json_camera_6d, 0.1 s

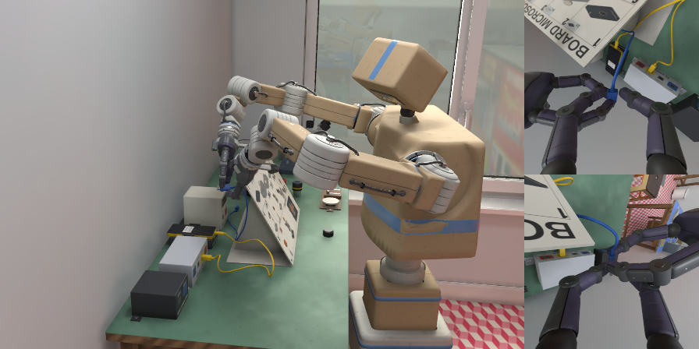R -106 27 1538, -8 90 -44, 3 -44 -90, 1, tips 0 -9 145, 0 8 145. L -89 31 1530, -40 45 80, 10 89 -45, 21, tips 0 19 146, 0 -19 147. Base. Camera 785, 1 -94 -33
{"right": {"position": [-0.106, 0.027, 1.538], "rotation": [0.996, 0.085, -0.004, 0.034, -0.436, -0.900], "gripper": 0.001, "thumb": [0.000, -0.009, 0.145], "index": [0.000, 0.008, 0.145]}, "left": {"position": [-0.089, 0.031, 1.530], "rotation": [0.913, 0.102, 0.394, 0.096, 0.887, -0.452], "gripper": 0.021, "thumb": [0.000, 0.019, 0.146], "index": [0.000, -0.019, 0.147]}, "base": [0.000, 0.000, 0.000]}

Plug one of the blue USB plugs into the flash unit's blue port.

{"right": {"position": [-0.106, 0.027, 1.538], "rotation": [0.996, 0.084, -0.004, 0.034, -0.435, -0.900], "gripper": 0.000, "thumb": [0.000, 0.023, 0.124], "index": [0.000, -0.037, 0.108]}, "left": {"position": [-0.089, 0.031, 1.530], "rotation": [0.913, 0.105, 0.394, 0.093, 0.887, -0.453], "gripper": 0.014, "thumb": [0.000, 0.016, 0.147], "index": [0.000, -0.014, 0.147]}, "base": [0.000, 0.000, 0.000]}
